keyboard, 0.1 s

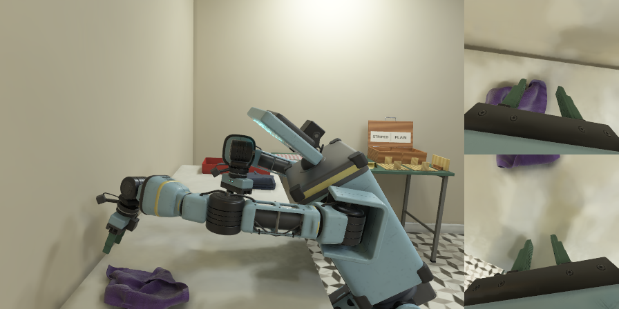R 13 398 1068, -10 99 -8, -63 0 78, 36. L -365 485 983, -40 92 4, 13 1 99, 60. Base. Camera 597, 0 19 98, 100 -3 0

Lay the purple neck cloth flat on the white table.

L> a5 f8 x6
